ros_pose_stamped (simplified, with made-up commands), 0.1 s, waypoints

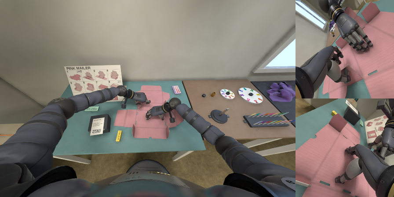R 466 -42 815, 1 3 -100, 3 100 3, 96, tips 15 -10 122, 21 106 124, 4 107 125, -12 107 121, -27 103 103. L 570 51 854, 17 -18 -97, 0 98 -18, 28, tips 15 -18 106, 16 -78 107, 6 -44 74, -10 -40 66, -22 -39 60. Base. Head 2 52. Camera 123 2 1498, 62 2 -79, 3 -100 0
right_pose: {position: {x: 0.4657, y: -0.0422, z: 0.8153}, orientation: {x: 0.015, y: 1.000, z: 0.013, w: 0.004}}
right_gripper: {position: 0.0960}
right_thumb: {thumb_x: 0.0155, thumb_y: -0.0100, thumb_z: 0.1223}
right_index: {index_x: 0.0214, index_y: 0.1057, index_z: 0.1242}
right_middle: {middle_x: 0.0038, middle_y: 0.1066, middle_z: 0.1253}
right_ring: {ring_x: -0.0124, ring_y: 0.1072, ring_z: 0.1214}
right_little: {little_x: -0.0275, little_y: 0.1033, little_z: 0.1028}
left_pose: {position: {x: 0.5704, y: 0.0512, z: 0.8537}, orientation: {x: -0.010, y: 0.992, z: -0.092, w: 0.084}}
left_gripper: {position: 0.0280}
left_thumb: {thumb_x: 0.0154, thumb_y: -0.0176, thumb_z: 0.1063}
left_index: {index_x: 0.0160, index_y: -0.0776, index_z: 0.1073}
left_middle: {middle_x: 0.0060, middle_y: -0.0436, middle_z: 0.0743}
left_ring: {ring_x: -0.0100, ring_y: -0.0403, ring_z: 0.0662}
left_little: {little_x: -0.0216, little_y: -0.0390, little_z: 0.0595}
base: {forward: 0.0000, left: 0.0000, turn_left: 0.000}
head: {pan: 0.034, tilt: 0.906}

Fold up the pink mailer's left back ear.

right_pose: {position: {x: 0.4636, y: -0.0457, z: 0.8048}, orientation: {x: 0.011, y: 1.000, z: 0.000, w: -0.001}}
right_gripper: {position: 0.0874}
right_thumb: {thumb_x: 0.0169, thumb_y: -0.0084, thumb_z: 0.1226}
right_index: {index_x: 0.0209, index_y: 0.1059, index_z: 0.1243}
right_middle: {middle_x: 0.0046, middle_y: 0.1016, middle_z: 0.1273}
right_ring: {ring_x: -0.0125, ring_y: 0.1074, ring_z: 0.1213}
right_little: {little_x: -0.0277, little_y: 0.1050, little_z: 0.1025}
left_pose: {position: {x: 0.5720, y: 0.0362, z: 0.8356}, orientation: {x: -0.006, y: 0.992, z: -0.095, w: 0.088}}
left_gripper: {position: 0.0294}
left_thumb: {thumb_x: 0.0166, thumb_y: -0.0154, thumb_z: 0.1066}
left_index: {index_x: 0.0161, index_y: -0.0775, index_z: 0.1071}
left_middle: {middle_x: 0.0060, middle_y: -0.0433, middle_z: 0.0742}
left_ring: {ring_x: -0.0101, ring_y: -0.0405, ring_z: 0.0659}
left_little: {little_x: -0.0212, little_y: -0.0383, little_z: 0.0595}
head: {pan: 0.032, tilt: 0.906}
